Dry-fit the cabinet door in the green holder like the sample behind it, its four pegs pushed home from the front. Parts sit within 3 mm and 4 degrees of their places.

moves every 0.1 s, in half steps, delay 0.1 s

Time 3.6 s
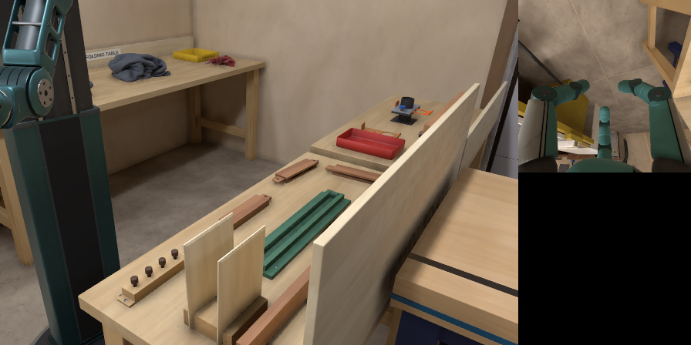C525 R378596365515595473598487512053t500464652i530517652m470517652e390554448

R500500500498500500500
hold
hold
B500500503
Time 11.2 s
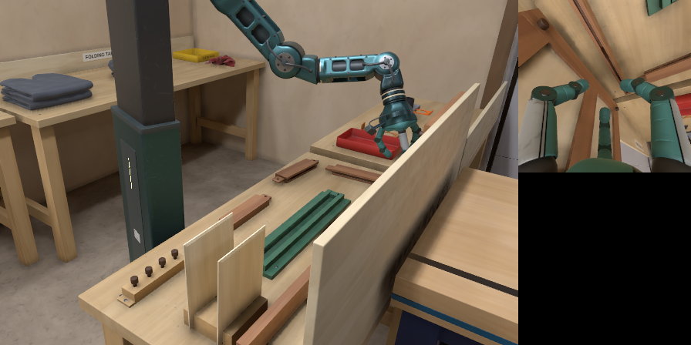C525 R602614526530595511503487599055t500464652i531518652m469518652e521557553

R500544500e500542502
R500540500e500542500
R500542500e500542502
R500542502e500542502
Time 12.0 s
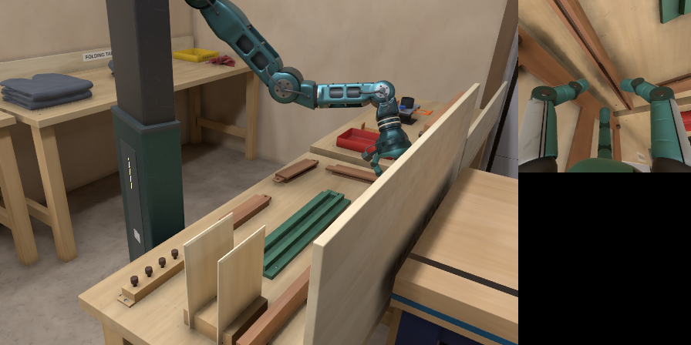C525 R602633526530595511503487599055t500464652i531518652m469518652e521575553

R500538500e500542500
R500530500e500542500
R500516500e500530502
hold
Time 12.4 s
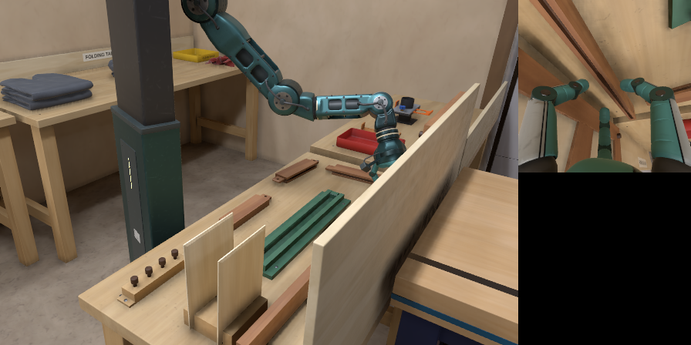C525 R602639526530595511503487599055t500464652i531518652m469518652e521583553

hold
hold
hold
R500504500
R504516496
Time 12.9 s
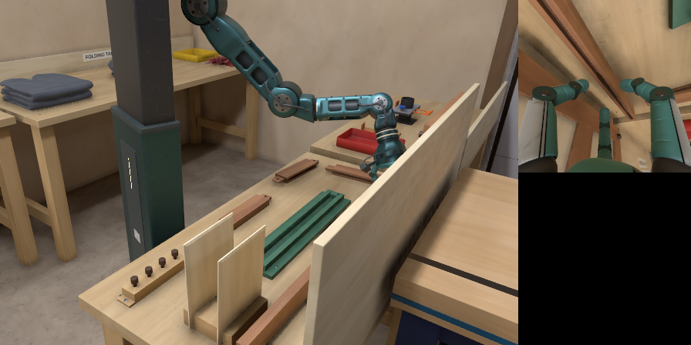C525 R602639526530595511503487599055t500464652i531518652m469518652e521583553

R506530494
R506544494
R504552496498502500500
R502546498
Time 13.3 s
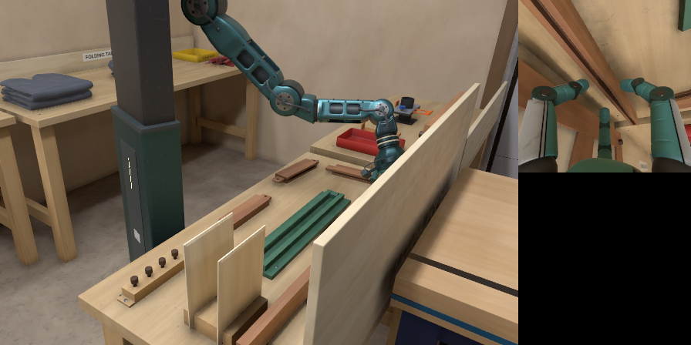C525 R603646525530595511503487599055t500464652i531518652m469518652e523580552

R500532500
R498516500
hold
hold
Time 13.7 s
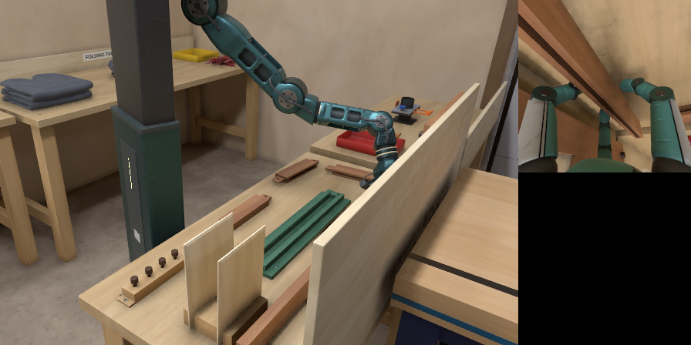C525 R603651525530595510504488599055t500464652i531518652m469518652e524579552

R500500500
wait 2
Rt500502500i498499500m502499500
Rt500504500i496498500m504498500
hold
Rt500504500i496498500m504498500
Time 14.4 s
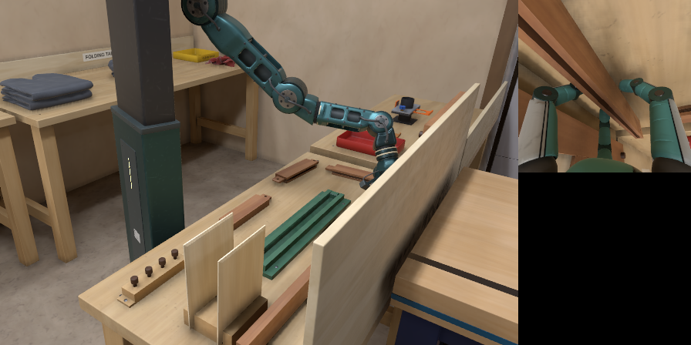C525 R603651525530595510504488599049t500467652i528516652m472516652e524579552

Rt500504500i496498500m504498500
Rt500504500i496498500m504498500
Rt500504500i496498500m504497500
Rt500504500i496498500m505497500
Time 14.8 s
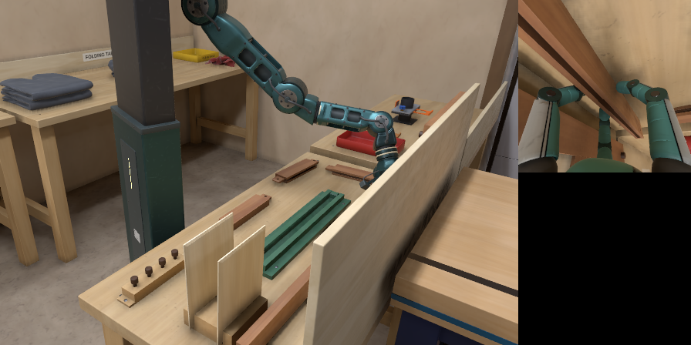C525 R603651525530595510504488599040t500472652i524514652m475514653e524579552

Rt500504500i496498500m505497500
Rt500504500i496498500m505497499
Rt500504500i496498500m505497499
Rt500504501i500500499m505497500
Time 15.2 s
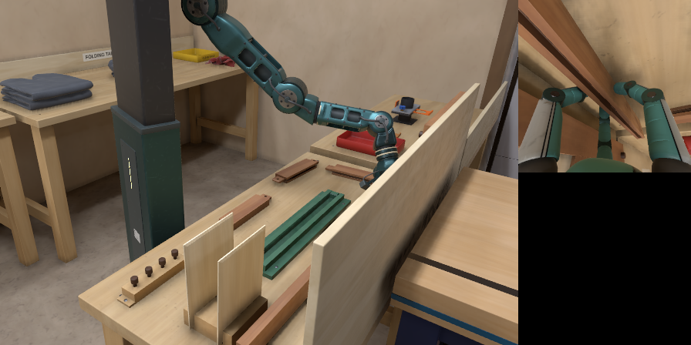C525 R603651525530595510504488599032t500476652i521512653m479512653e524579552

Rt500502501i500500499m505497500
Rt500498500m505497500
Rm506497499
Ri499500500m506496499
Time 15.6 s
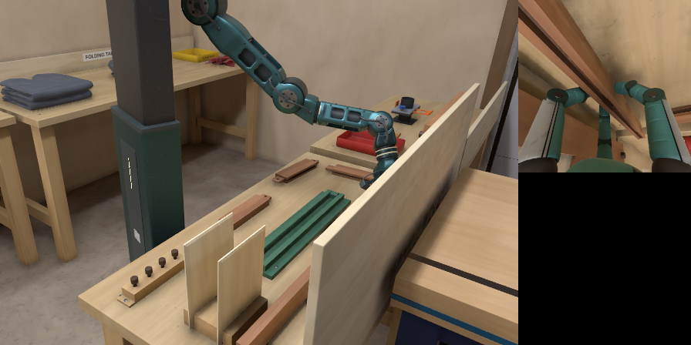C525 R603651525530595510504488599030t500476653i523513652m483510653e524579552

Rm506496499
Ri499500500m506497499
Rm506496499
Rt500511496i485491494m515492492
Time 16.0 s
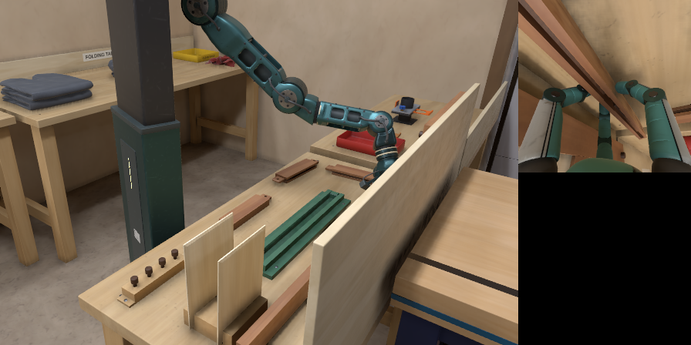C525 R603651525530595510504488599028t500475652i524514653m487508653e524579552

Rt500522490i471483484m527485480
Rt500529483i462478472m534480468
Rt500520488m532482471
Rt500512492
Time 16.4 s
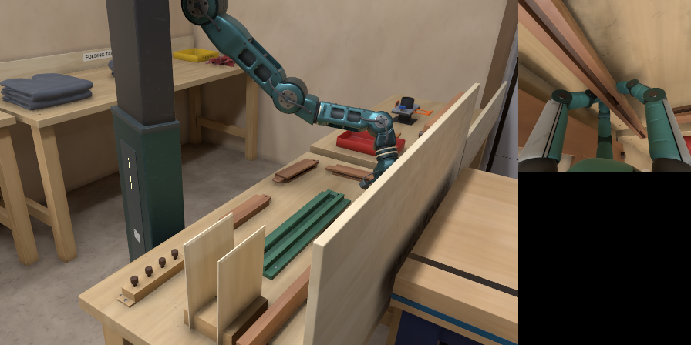C525 R603651525530595510504488599011t500494644i525515653m494503649e524579552

Rt500509495m527484475
hold
Rt500509494
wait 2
R500478500
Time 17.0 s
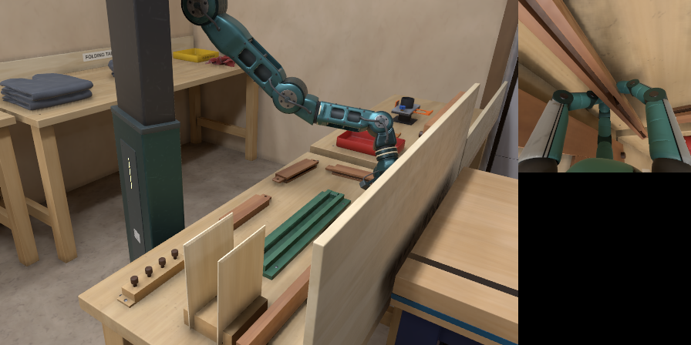C525 R603651525530595510504488599011t500494644i525515653m494503649e524579552

R494458500
R475446488504506504500
R446452476505510510500
R420464466505510514500
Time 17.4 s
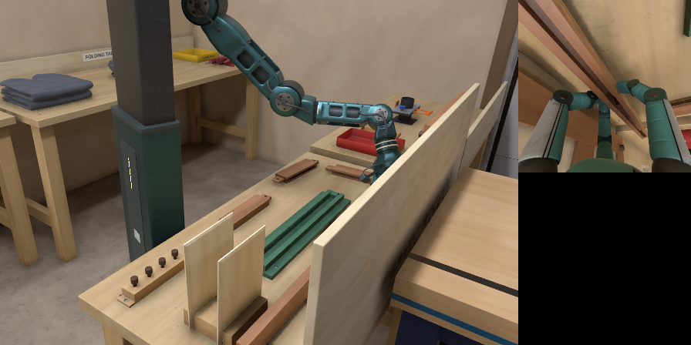C525 R600644523528595511507487599011t500494644i525515653m494503649e520584551

R406478463505506516500
R401484461505502518500
R401486461507498521500
R399488461509496521500
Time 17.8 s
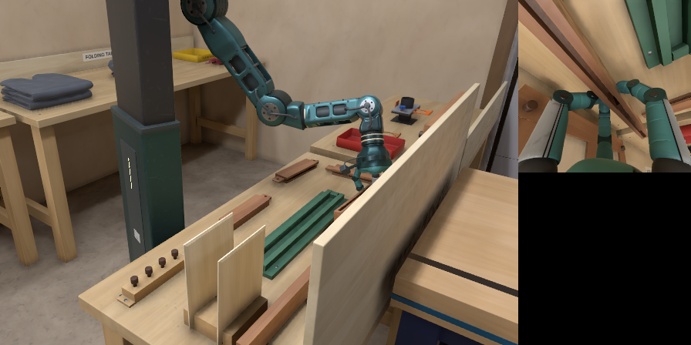C525 R580639516517598513512485598011t500494644i525515653m494503649e510590548

R399492461511498519500
R399494459513502515500
R399496459515504511500
R399496457512502505500
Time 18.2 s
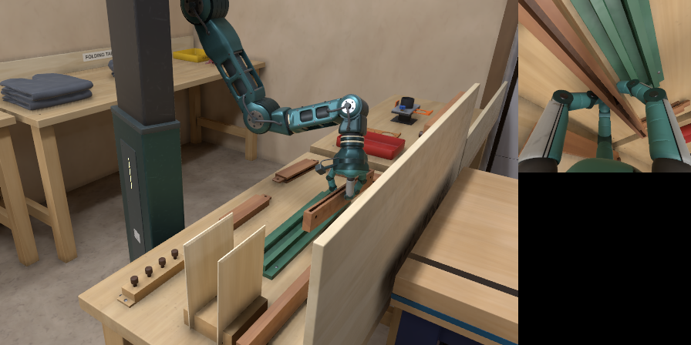C525 R559637508506598521514478597011t500494644i525515653m494503649e501595544

R401496459508498499500
R408502465501496492500
R424512472495494490500
R455524485494494494500
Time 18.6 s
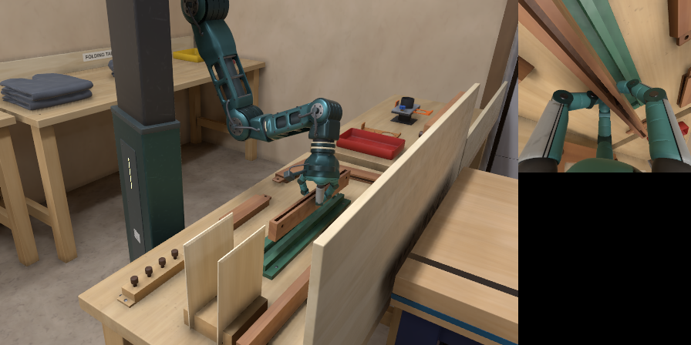C525 R539638500508596525512474596011t500494644i525515653m494503649e488600544

R484530493
R500522498
hold
hold
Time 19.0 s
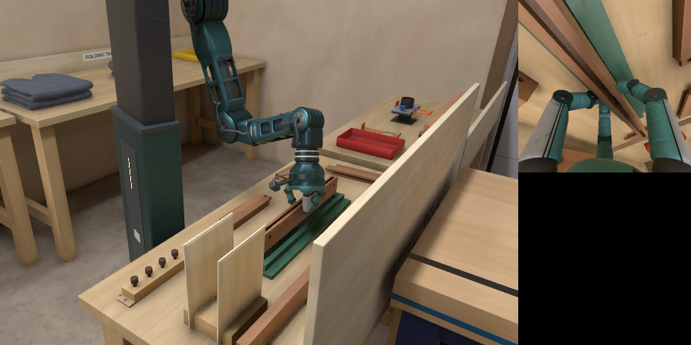C525 R536643499509597524509475596011t500494644i525515653m494503649e486601545

hold
hold
hold
R500502500
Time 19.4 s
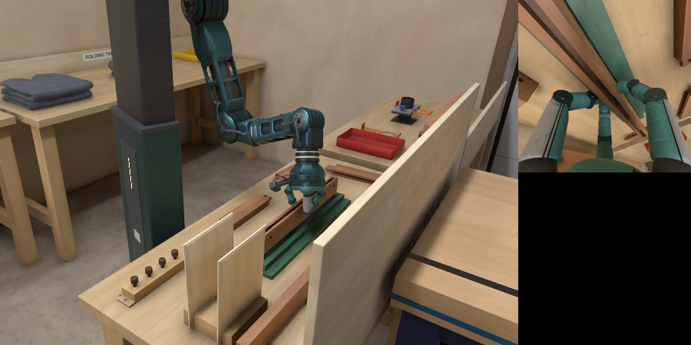C525 R536643499509597524509475597011t500494644i525515653m494503649e486601545

R500506500
R500510500502500500500
R500510500
R500510500502502500500
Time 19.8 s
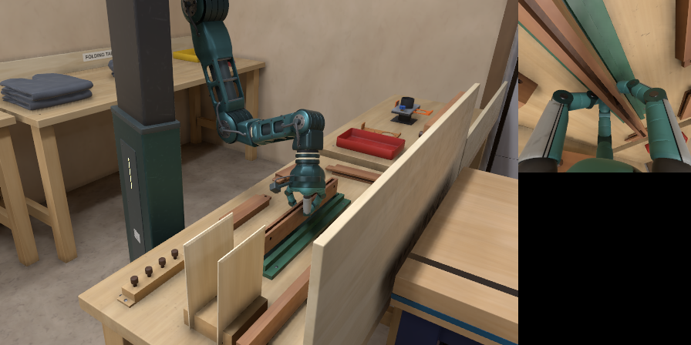C525 R536644499509597525509475596011t500494644i525515653m494503649e485601545

R500510500
R500512500
R500510500
R500510500
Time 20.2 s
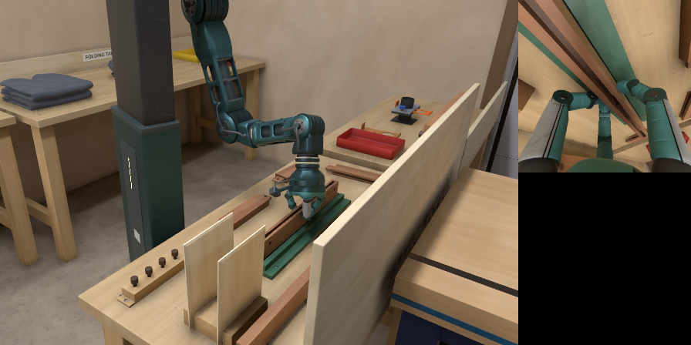C525 R536647499509596525510474596011t500494644i525515653m494503649e485601546

R500510500
R498510500
R498510500
R500510500
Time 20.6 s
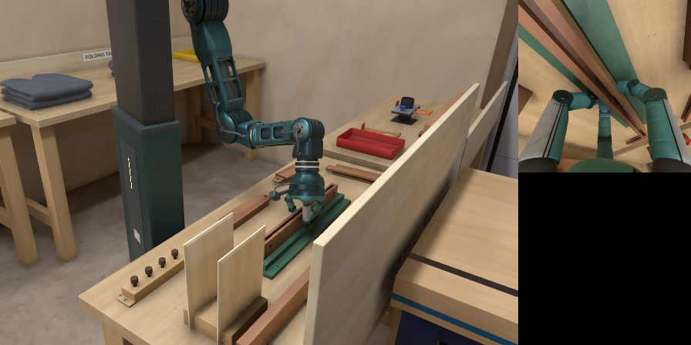C525 R536649499509596525510474596011t500494644i525515653m494503649e485602546

hold
hold
Rt500508495i461478474m526485476
Rt500494502i475485486m511494490
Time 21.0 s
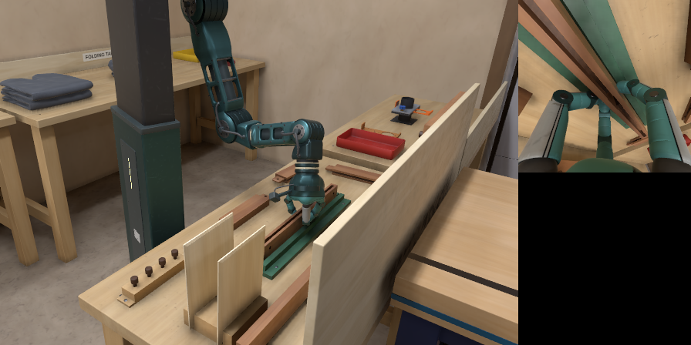C525 R536650498509596525510474596011t500494644i525515653m494503649e485601546

R500504502t500470508i502501498m481511503
R500498502t500454509i520511500m461522504
R500480500t500458506i523514500m459524504
R500462502498498498500t500458503i522513500m468518500
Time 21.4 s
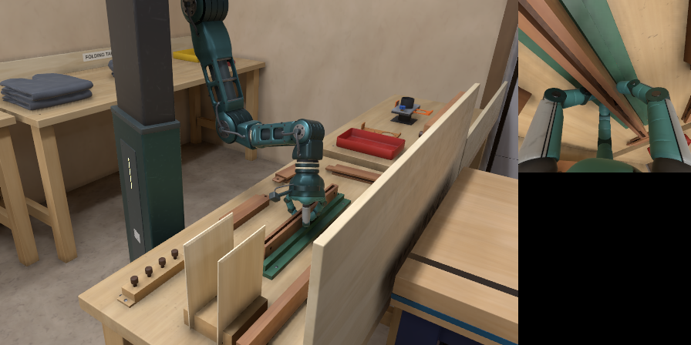C525 R536648499509596525510474596047t500472649i533519652m473515653e485601546

R505442518496492498500t500467500i510506500m487508499
R511428541490484495500t500491499i502501500m497502499
R515440573488476495500t500505500
R513464601488470495500t500511501
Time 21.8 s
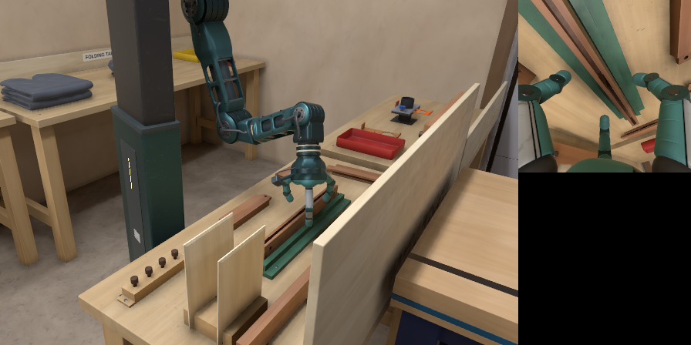C525 R537636504510597520502479598099t500436651i548527652m453527652e484603550

R508482615490466497500
R504492615494466498500
R500498612498468502500
R498502614500468504500
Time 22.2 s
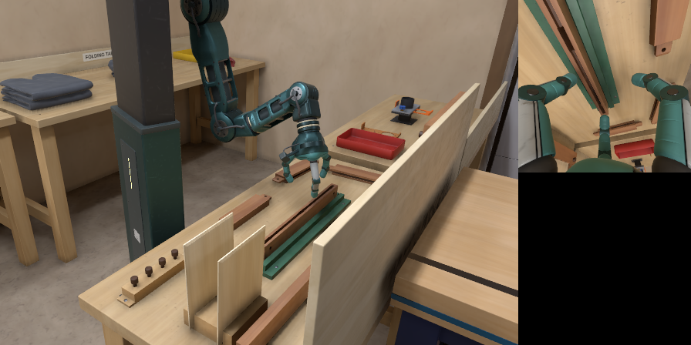C525 R539633527508598516478486597092t500446652i547527653m453527652e477606561

R498506616500468506500
R498508616497466508500
R498508614493466508500
R498510614491466507500
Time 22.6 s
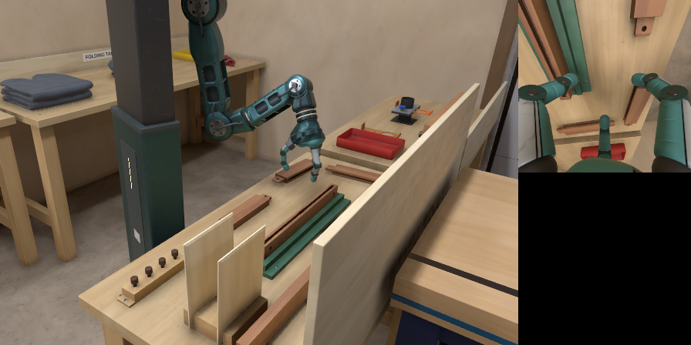C525 R538634551499599514456487589091t500446652i547527653m453527652e473606566

R498510614492466505500
R496508616490466503500
R494506616490468499500
R492508614490472495500
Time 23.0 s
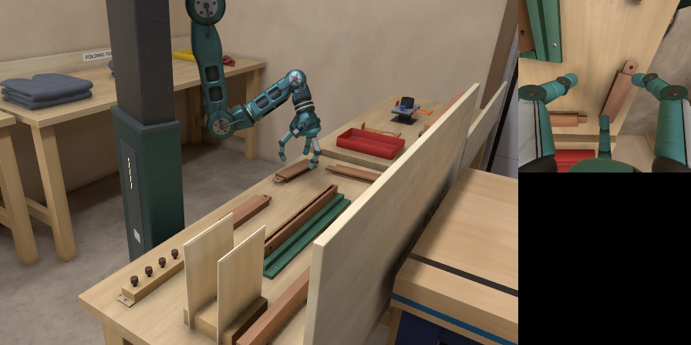C525 R537635575494600504436493577091t500446652i547527653m453527652e473606570

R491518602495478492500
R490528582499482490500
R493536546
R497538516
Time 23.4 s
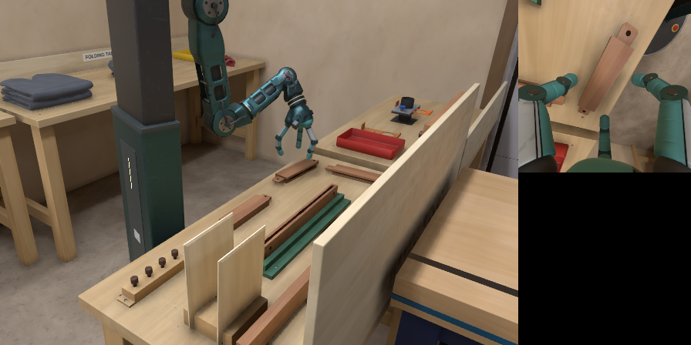C525 R535640594499600499425500566091t500446652i547527653m453527652e471606572

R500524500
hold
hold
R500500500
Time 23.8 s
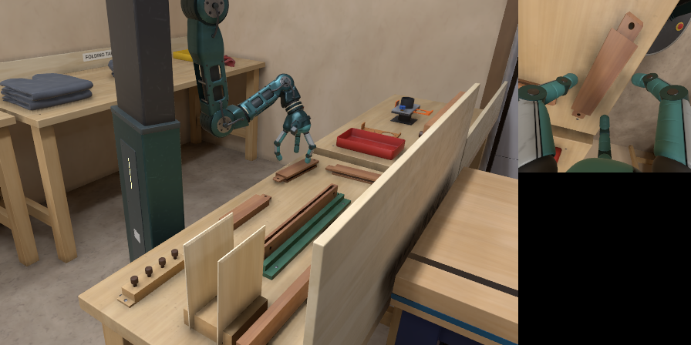C525 R535644595499600500425500566091t500446652i547527653m453527652e470607572

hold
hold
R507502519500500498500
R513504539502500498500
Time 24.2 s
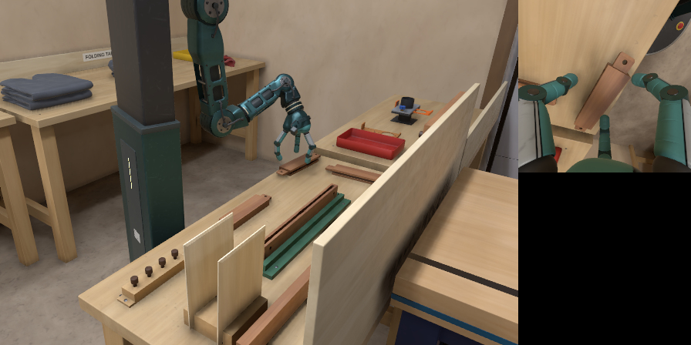C525 R535644595500600500425500566091t500446652i547527653m453527652e471607572

R516504555500498498500
R516508559498496500500
R511528545
R506546525500500500500
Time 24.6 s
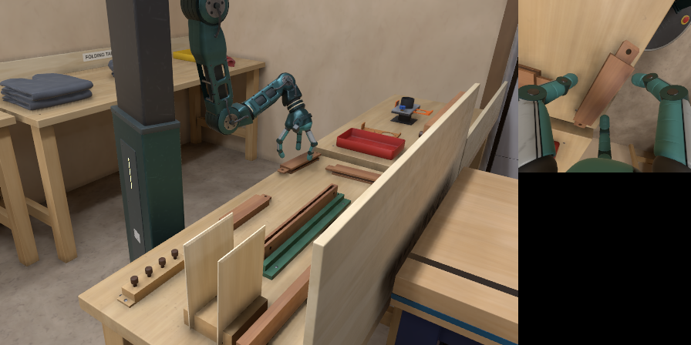C525 R539646606500600499424501565091t500446652i547527653m453527652e476605578

R501548508
R500536502
R500522500
hold
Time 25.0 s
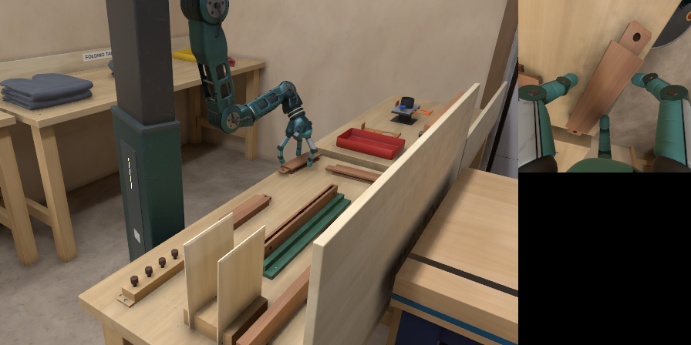C525 R539654608500600499424501565091t500446652i547527653m453527652e476605577

hold
hold
Rt500502500i498499500m503498500
Rt500504500i496498500m505497500
Rt500504500
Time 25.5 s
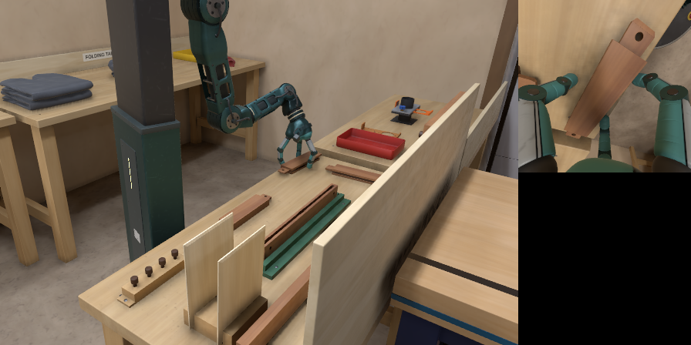C525 R539655608501600500424501565090t500447652i546527653m454526652e475605577

Rt500505500i496498500m504497500
Rt500505500i496498500m504498500
Rt500505500i496497500m504498500
Rt500505500i496497500m504498500
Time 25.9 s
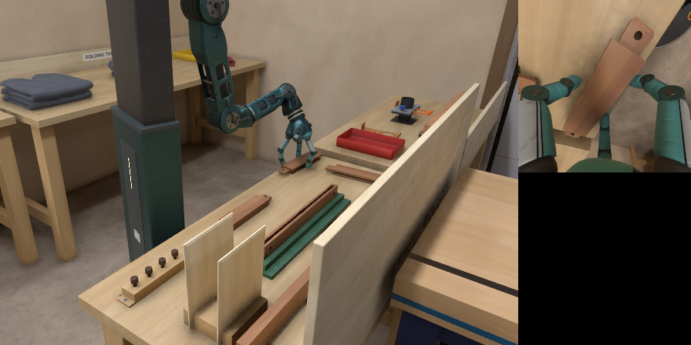C525 R539655608501600500424501565079t500453652i542524653m459524652e475605577

Rt500505500i496497500m504498500
Rt500505500i496497500m504498500
Rt500505500i496497500m504498500
Rt500499500i495497500m499500500
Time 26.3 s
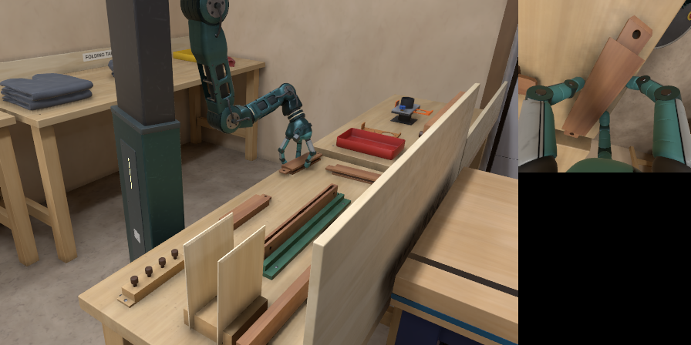C525 R539655608501600500424501565069t500458653i537521653m463521652e475605577

Rt500499500
Rt500502500i499499500m501500500
Rt500510498i493496498m509495498
Rt500517496i486491495m518490495
Rt500520495i480488493m522487494
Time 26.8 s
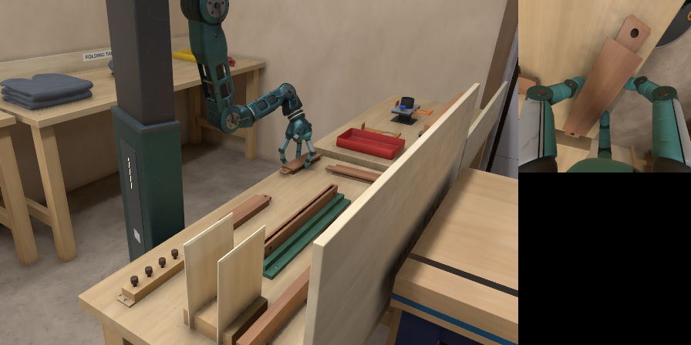C525 R539655608501600500424501565065t500457653i534520652m465520652e475605577

Rt500520494i483489494m517490495
Rt500520495i487491496m511492497
Ri491493497m508494498
Ri493493497m507494497
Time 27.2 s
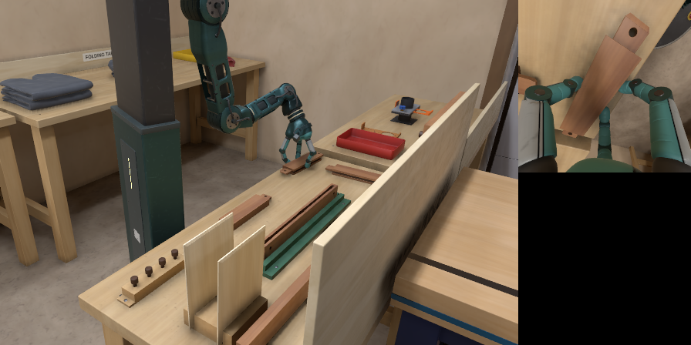C525 R539655608501600500424501565055t500455653i527516651m472516651e475605577

Ri493492497m506493497
R500496500i494491497m506492497
R500476500i494490497m506491497
R502454496500502498500i495490497m505491497
R505446480499514484500i495489497m505490497
R509452463500528470500i496488497m504489497
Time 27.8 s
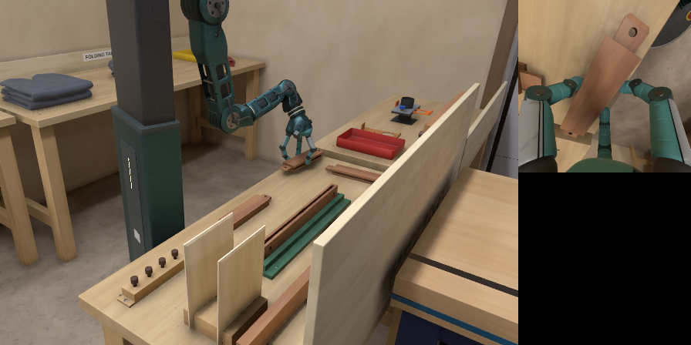C525 R540649608502600500425502566055t500455653i527516651m472516650e475606577

R510462451501536460500i496488497m504489497
R512468447501538456500t500522494i497488497m503489497
R514470445501538456500i497487497m503488497
R516470443503536456500i498487497m502488497
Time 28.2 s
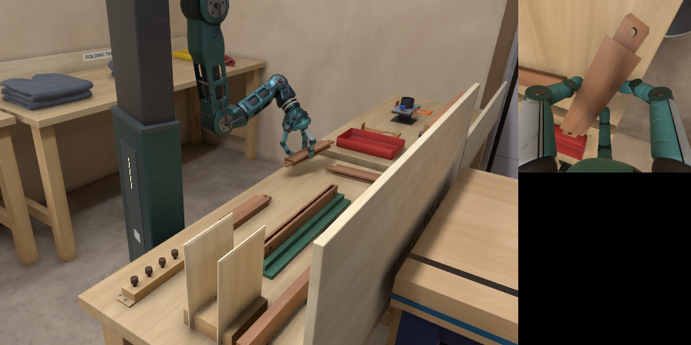C525 R542641597530595496448520583055t500455653i527516650m472516650e468607571

R516470441503536454500i498487497m502488498
R517468437503534452500i498487497m501488498
R517466435503534452500i498487498m501487498
R517466433503532452500i498487498m501487498
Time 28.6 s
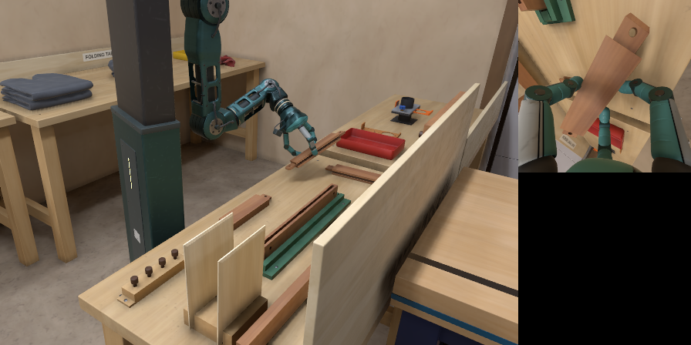C525 R547634584558581488479530593056t500455653i527516650m472516650e461607565

R519466431502532450500i498487498m501487498
R521466429502532450500i498487498m501487498
R521464429501532452500i498487498m501487498
R521462427499532452500i498487498m501487498
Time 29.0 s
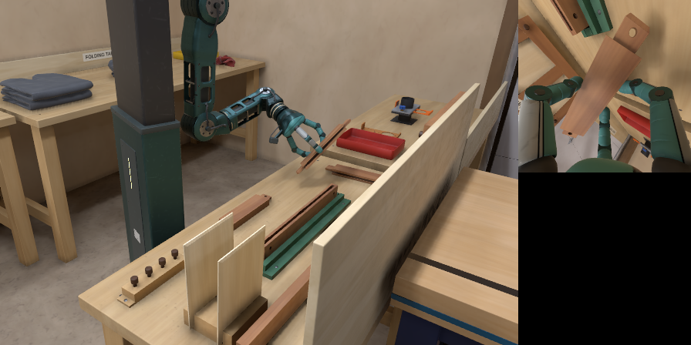C525 R551626569578557473511530595056t500455653i527516650m472516650e456607562

R521462427500532450500i498487498m501487498
R521462431500530450500i498487498m501487498
R519464433502528448500i498487498m501487498
R517466437504526448500i498487498m501487498
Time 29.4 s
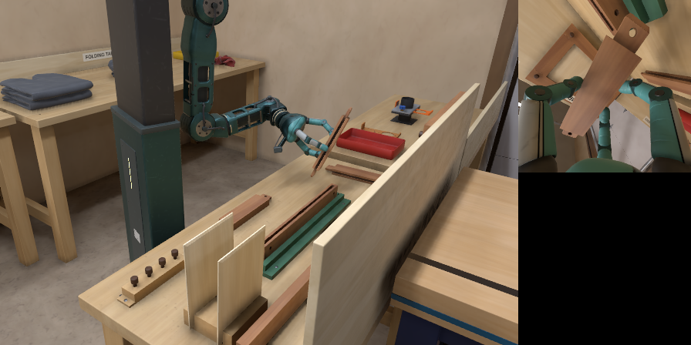C525 R556617554585527455541520589056t500455653i527516650m472516650e457607563

R510474443504524450500i498487498m501487498
R507488452503520456500i498487498m501487498
R504512472502512474500i498487498m501487498
R501528490501504490500i498487498m501487498
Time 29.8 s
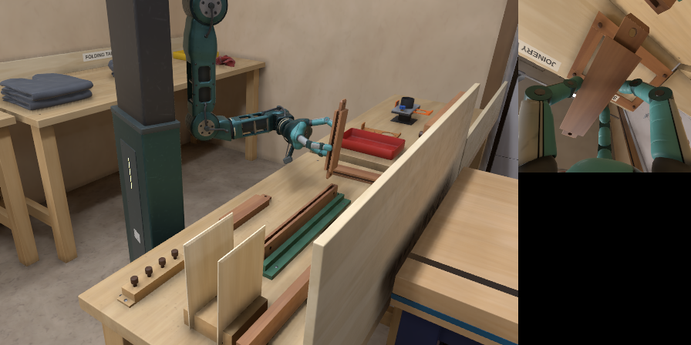C525 R558613542582501442558501582056t500455653i527516650m472516650e460607566

R498522500i498487497m501487498
R498510500i498487497m501487498
R500502500i498487498m501487498
Ri498487498m501487498
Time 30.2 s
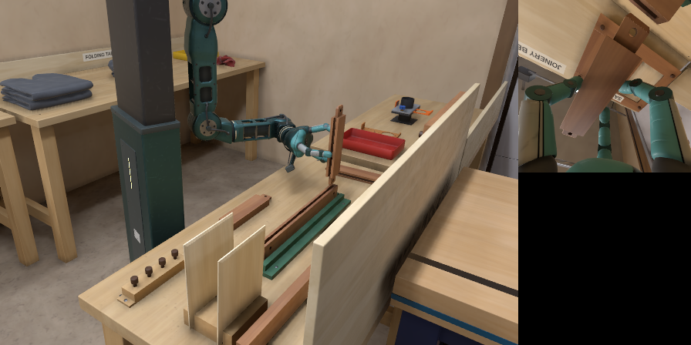C525 R558616541581499442558500581056t500455653i527516650m472516650e461607566

Ri498487498m501487498
R500504500502500500500i498487498m500488498
R500508498i498487498m500488498
R500510496502502500500i498487498m500488498
R500510498i498487498m500488499
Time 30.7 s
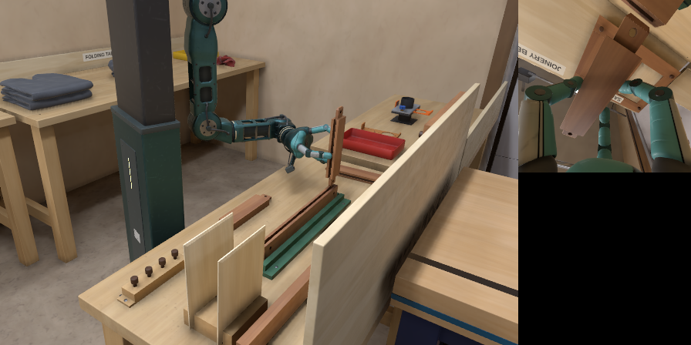C525 R558618541581500442558499581056t500455653i527516650m472516650e461607566

R500512498t500523494i498487498m500488499
R500512500500500502500i498487498m500488499
R500512500i498487498m501487498
R500510500i498487498m501487498
